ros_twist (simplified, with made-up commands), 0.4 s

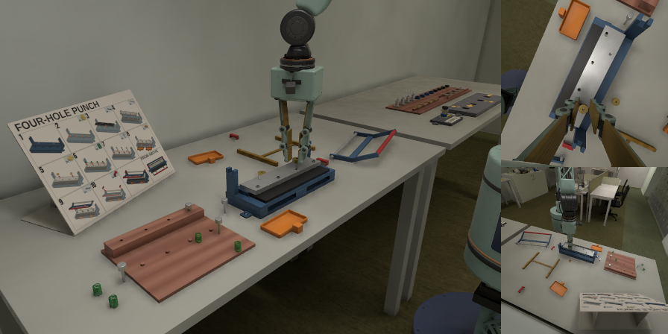R 380 -538 88, -2 1 -100, 31 -95 -1, 27. Base. Camera 1211 102 486, -66 -65 -39, -70 71 0

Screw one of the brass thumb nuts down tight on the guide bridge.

twist: {linear: {x: -0.023, y: -0.001, z: 0.000}, angular: {x: -0.01, y: -0.01, z: 0.01}}
gripper: {position: 0.012}
cmd_vel: {linear: {x: 0.000, y: 0.000}, angular: {z: 0.000}}
